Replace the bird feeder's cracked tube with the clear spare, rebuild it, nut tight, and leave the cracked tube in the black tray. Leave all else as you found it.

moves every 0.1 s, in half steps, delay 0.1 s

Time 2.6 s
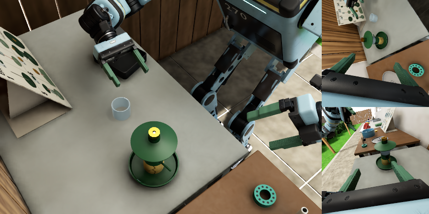C553 R484678406556534425421496439088e473692515 L558658351423564510560576477110e662666361

R506568413499498496500 L449506506427570485500
R504564417499498496500 L449506506431572485500e419484474
R503556423 L450506508434574485500e422480479
R501540446 L450506508437578486500e421482484
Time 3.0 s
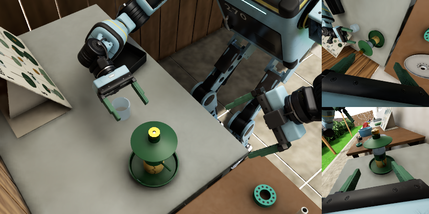C553 R485692387560532426423499437088e480694498 L546659353435576509536541416110e642666355

R500524468500500500500 L448508509440582483500
R498510487 L447506508443584484500
L449506506447584483500
R498500501500502500500 L451506507450588484500
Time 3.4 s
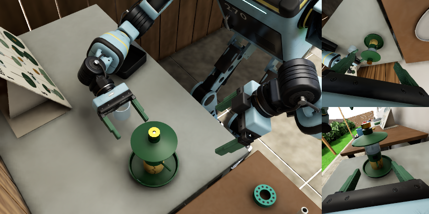C553 R485698378561531427423500436088e483692489 L535661355448585507480496402110e624662353

L450506508454590483460e437458500
L448504509457592484460e447442500
L450502508461592483460e443442505
L450504508466594482463e438446512
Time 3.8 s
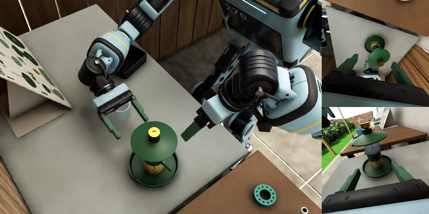C553 R485699378560531426423500437088e483693490 L524662357463593505423473443087e610652353

L449506506469596483500e432452518
L449504506473596482500e429454525
L450504508477598482500e428450530
L450504508480600482500e430456536
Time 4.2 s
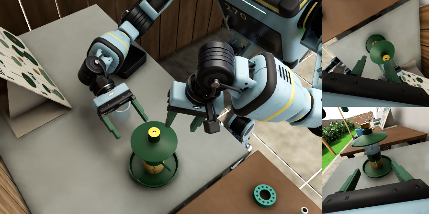C553 R485698378560531426423500437088e483693490 L513663359479598503403479515050e595641357

L450504508486600483500e428454543
L454502507489598484500e428464550
L463502506493590486500e437476549
L475502505496564491500
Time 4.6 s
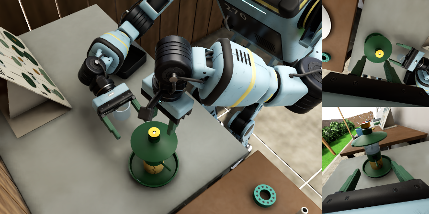C553 R485698379560531426423500437088e483693490 L503664361495600501438496578050e579632367

L487502502498534497500
hold
L500500500500504500500
L500500500
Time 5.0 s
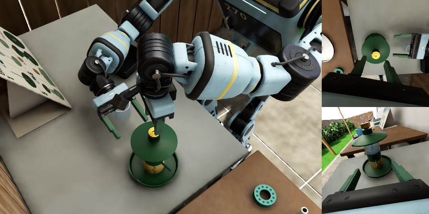C553 R485698378560531426423500437088e483693490 L499665361500600500465500594050e573630372

hold
R501500497 L500502500500498500500
R509500489 L500510500500494500500
R521502478 L501522502500488500500
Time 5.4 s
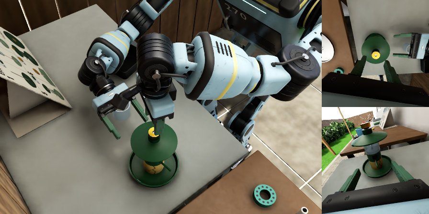C553 R485698378560531426423500437088e483693490 L499665361500600500465500594050e573630372

R538506459 L499538503499480498500
R548508447 L499548503499476498500
R550506446501500502500 L501546502500482500500
R545504449 L503538501498490501500
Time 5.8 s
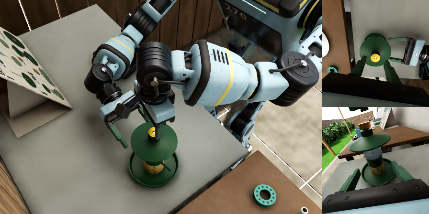C553 R492699370561531427423500436088e487691483 L499672362501600499453501588050e574635371

R540502455 L500526500
R531502464 L500518500
R519500475 L498508501
R511500485 L500504500
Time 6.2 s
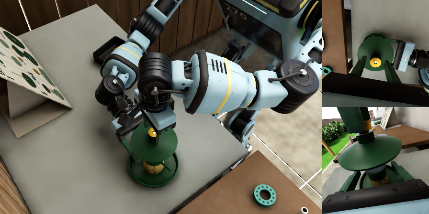C553 R501700360560532427423500436088e492688474 L499678362500600499450501586050e575638369

hold
L500500500
R500500500500500500460 L500500500500500500460
R500500500500500500460 L500500500500500500460
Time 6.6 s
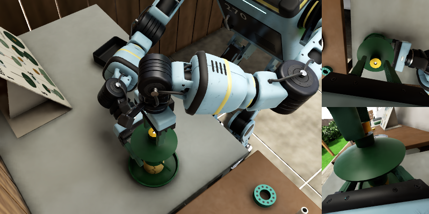C553 R502700358560532427423500436088e493687473 L499679362500600499450501586050e575639369

R500500500500500500461 L500500500500500500460
L500500500502500499466
hold
L500500500500500500500
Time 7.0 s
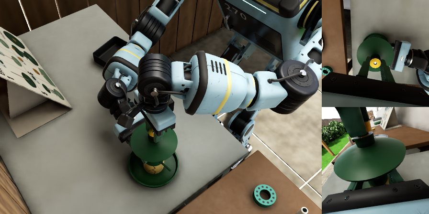C553 R502700358560532427423500436059e493687473 L499679362500600499450501586028e575639369

hold
L500500500500488500500
L500500500500468500500
R500500500 L500500500500440500500e504496499
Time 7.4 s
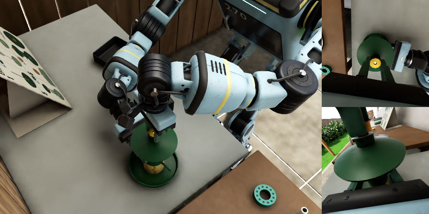C553 R502700358561532427423500436059e493687472 L499679362500600499445501584028e575639369

L500500500500412500500
L500500500500398500500
L500500500500394500500
L500500500500396500500e500498500
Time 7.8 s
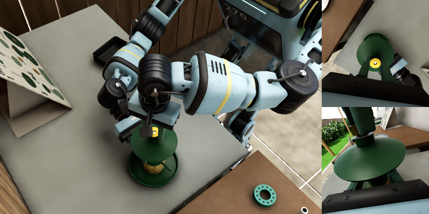C553 R502700358560532427423500436059e493687473 L499679362500600499406501534028e575639369

L500500500500394500500
L497500499500396500500
L497500499500396500500
L498500501498394501500
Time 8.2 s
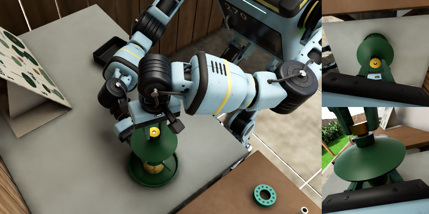C553 R502700358560532427423500436059e493687473 L499679362501600500409500458028e575639369

L500500500498394501500e501496497
L499500498500396500500
L499500498500396500500
L499500498498396501500
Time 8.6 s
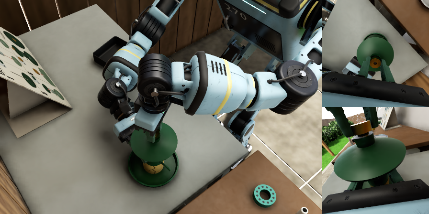C553 R502700358560532427423500437059e493688473 L499679362501600500466500406028e575639369

L499500498498396501500
L499500498500396500500e498500501
L499500498500396500500
L499500498498394501500
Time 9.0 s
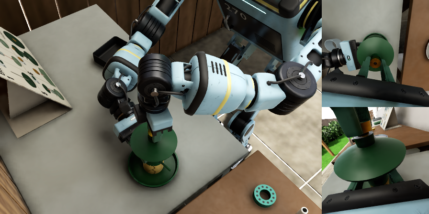C553 R502700358560532427423500437059e493688473 L499679362500600500542500409028e575640369

L499500498498394501500
L501500497500396500500e497498499
L501500497500396500500
L501500497500396500500
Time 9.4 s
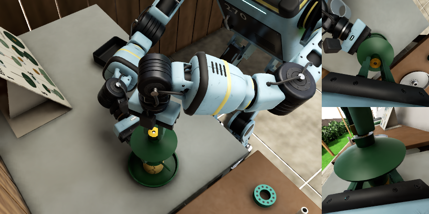C553 R502700358560532427423500437059e493688473 L499679363500600500594500465028e575641369

L501500497499396498500
L501500497499394498500
L501500497500394500500e500500500
L501500497500394500500
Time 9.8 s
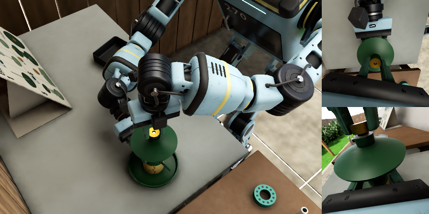C553 R502700358560532427423500437059e493688473 L499678363500600500591500542028e574642370

L501500497499396498500
L502500499499414498500
L502500499500442500500
L502500499500460500500
